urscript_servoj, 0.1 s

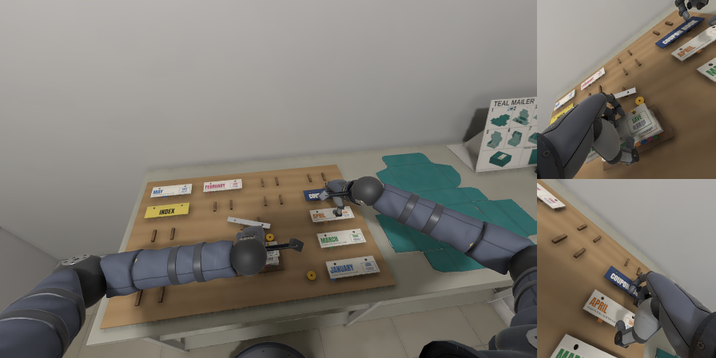R joints 35 56 -55 105 31 -58 52, 539 -283 943, 0 0 -100, 100 -1 0, 37, tips 15 11 113, 15 82 114, 6 43 74, -10 41 65, -22 39 59. L joints 48 19 -89 112 14 -90 93, 410 -25 930, -5 -7 -100, -100 -1 5, 26, tips 16 -18 107, 17 -75 108, 6 -43 70, -10 -41 62, -21 -40 56. Torso joints 839. Base. Camera 129 -11 1550, 67 -9 -73, -13 -99 0
servoj([0.6043, 0.9695, -0.9632, 1.8299, 0.5353, -1.0141, 0.8998]) # right
rq_move(157) # right
set_thumb([0.015, 0.011, 0.113]) # right
set_index([0.015, 0.082, 0.114]) # right
set_middle([0.006, 0.043, 0.074]) # right
set_ring([-0.010, 0.041, 0.065]) # right
set_little([-0.022, 0.039, 0.059]) # right
servoj([0.8375, 0.3332, -1.5489, 1.9553, 0.2465, -1.5743, 1.6192]) # left
rq_move(185) # left
set_thumb([0.016, -0.018, 0.107]) # left
set_index([0.017, -0.075, 0.108]) # left
set_middle([0.006, -0.043, 0.070]) # left
set_ring([-0.010, -0.041, 0.062]) # left
set_little([-0.021, -0.040, 0.056]) # left
set_torso([0.839])
set_base([0.000, 0.000, 0.0000])

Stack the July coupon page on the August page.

rq_move(158) # right
set_thumb([0.015, 0.012, 0.113]) # right
set_middle([0.006, 0.044, 0.074]) # right
set_little([-0.021, 0.039, 0.059]) # right
servoj([0.8159, 0.3322, -1.5618, 1.9215, 0.2200, -1.5391, 1.6226]) # left
rq_move(192) # left
set_thumb([0.016, -0.019, 0.107]) # left
set_index([0.017, -0.073, 0.107]) # left
set_little([-0.021, -0.040, 0.057]) # left
set_base([0.000, 0.000, 0.0003])
